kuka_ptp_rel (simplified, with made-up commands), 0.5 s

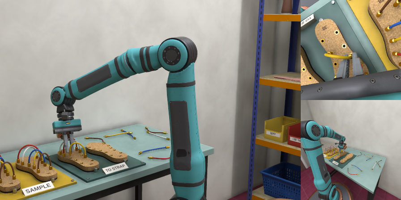R joints -27 0 116 14 81 37, 481 272 70, -36 9 -93, 26 97 -1, 10. Camera -980 1003 627, 77 -61 -21, -62 -79 1

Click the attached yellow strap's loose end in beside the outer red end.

PTP_REL {A1 -0.69, A2 -0.49, A3 1.44, A4 -1.45, A5 -3.13, A6 0.80}
GRIP(0.3)
